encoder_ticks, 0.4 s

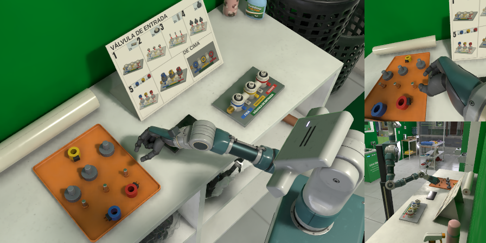R joints -3 28 -1 117 25 -51 67, 544 -194 989, 44 62 -65, 82 -58 1, 14, tips 15 26 124, 15 67 126, 6 44 74, -9 40 66, -21 39 60. Torso joints 811. Base. Camera 147 392 2127, 23 -54 -81, -91 -41 1
2018,2363,2036,3374,2337,1463,2810,14,15,26,124,15,67,126,6,44,74,-9,40,66,-21,39,60,811,0,0,2048

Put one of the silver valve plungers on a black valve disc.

2046,2356,2007,3349,2353,1475,2793,14,15,27,124,15,67,126,6,44,74,-10,40,66,-21,39,60,811,0,0,2048
